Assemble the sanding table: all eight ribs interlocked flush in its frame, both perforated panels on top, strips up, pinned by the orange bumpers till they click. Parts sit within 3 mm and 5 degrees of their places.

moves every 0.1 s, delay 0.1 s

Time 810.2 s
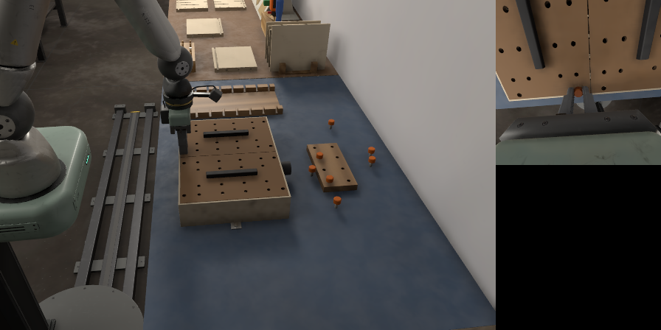C537 R461657471500600500511500401019e420521448

hold
hold
R501496500
R503491501
R511486502
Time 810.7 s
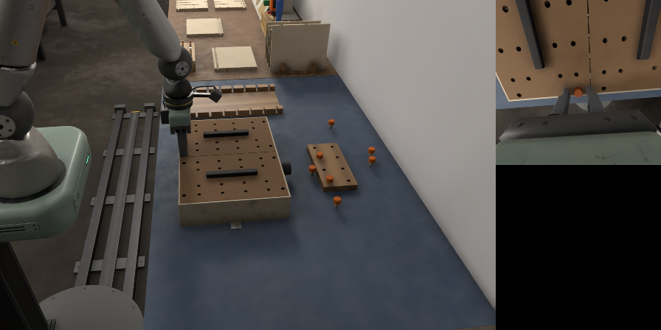C537 R461657471500600500511500401032e420521447

R523484503
R535488504500500500505
R545495504
R550499505500500500497
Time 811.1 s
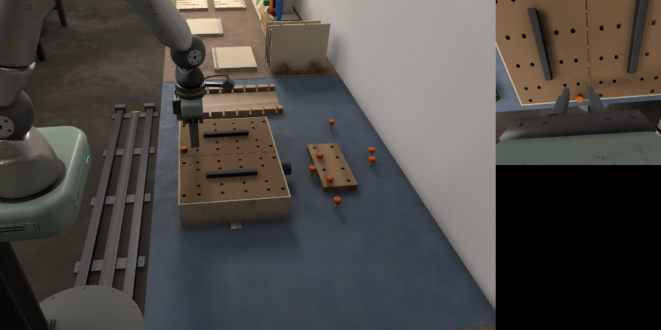C537 R471651473501600500511500401037e421521446

R551501505
R551501505
R552501506
R552501505
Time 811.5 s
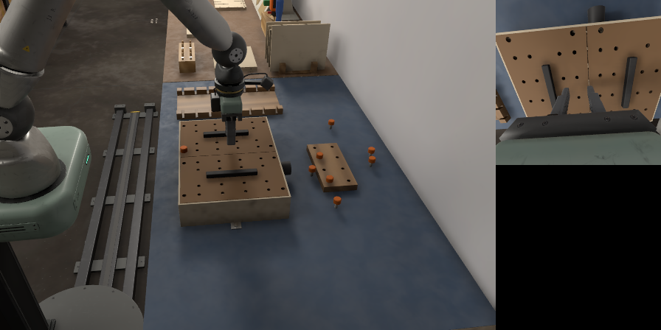C537 R493651475500600500511500401034e434529448

R552501505
R552501506
R551501506
R551502505
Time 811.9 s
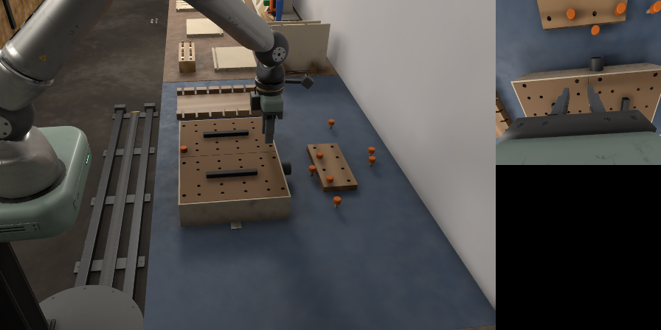C537 R517651477500600500511500401034e447541450

R551502505
R549504505
R543509505
R533516504
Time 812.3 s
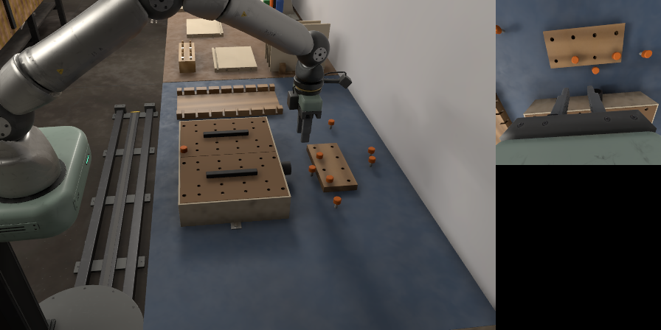C537 R539652479500600500511500401034e460558452

R520523503
R510522502
R504516501
R501509501
